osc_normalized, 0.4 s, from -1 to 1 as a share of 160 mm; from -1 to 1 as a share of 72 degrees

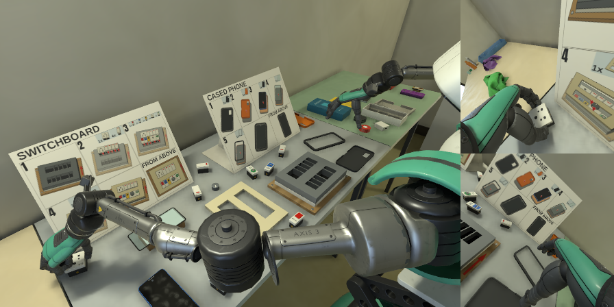R 497 -241 147, 0 1 -100, 98 21 0, 96, tips 15 -12 123, 21 106 124, 4 106 125, -13 107 122, -28 104 102. L 576 706 34, 12 -3 -99, -20 -98 0, 45, tips 15 -16 124, 24 -76 125, 6 -77 125, -10 -41 66, -21 -39 59. Camera 17 612 633, 67 -47 -58, -59 -81 -2

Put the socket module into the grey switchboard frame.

[0.000, 0.000, 0.000, 0.000, 0.000, 0.000, -1.00, 0.000, 0.000, 0.000, 0.000, 0.000, 0.000, 0.000, 0.000, 0.000, 0.000, 0.000, 0.000, 0.000, 0.000, 0.000, 0.000, 0.000, 0.000, 0.000, 0.000, 0.000, 0.45, 0.006, -0.072, -0.011, -0.005, 0.036, -0.005, -0.001, 0.034, -0.011, 0.000, 0.002, -0.014, -0.002, 0.000, -0.006]
